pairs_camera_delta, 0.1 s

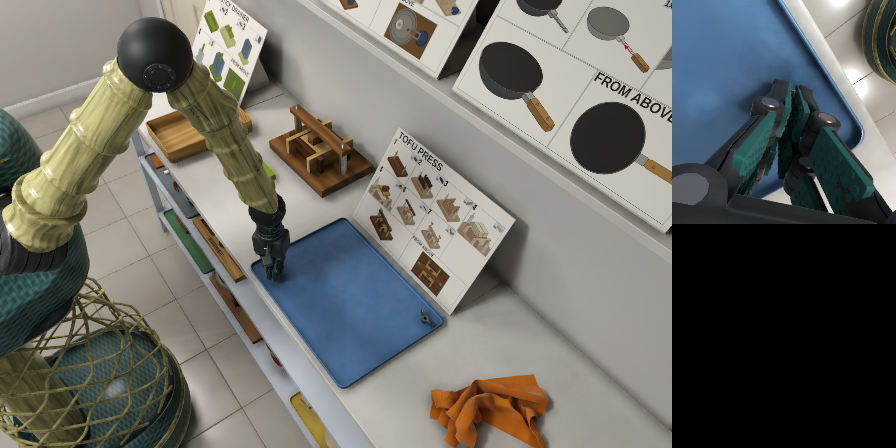R -160 120 1460, 0 68 74, -95 -23 21, 3. Base. Camera 1187, -1 -68 -73

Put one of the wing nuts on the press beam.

position x=+1 y=-25 z=-8 rotation rx=+0.0 ry=-1.4 rz=-1.4 grip=-3 | base forward=+0 left=+0 turn_left=+0.0
